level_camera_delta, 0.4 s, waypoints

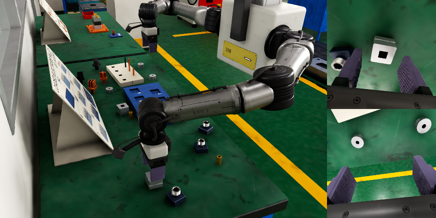R -69 481 1439, 0 100 0, -36 0 93, 94. L -28 565 637, 0 100 0, -35 0 94, 60. Base. Camera 630, 0 51 86, 100 0 0

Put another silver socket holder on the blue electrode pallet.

R500500500 L501536503500502500500 B500500500
